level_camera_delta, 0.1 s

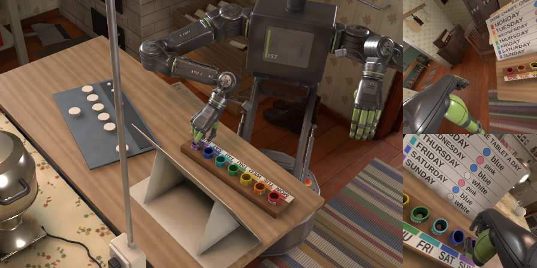R 60 1188 1276, -3 100 -3, -71 -4 -71, 7, tips 17 31 107, 18 63 108, 6 43 74, -10 40 65, -21 39 59. L 493 977 1163, 0 100 0, 26 0 96, 96, tips 15 12 123, 21 -106 124, 4 -106 125, -13 -107 122, -28 -104 102. Base. Camera 1262, 3 67 74, 100 -4 0

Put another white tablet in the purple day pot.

R468495524500504500499t500500500i500500500m500500500r500500500l500500500 L500500500 B500500500
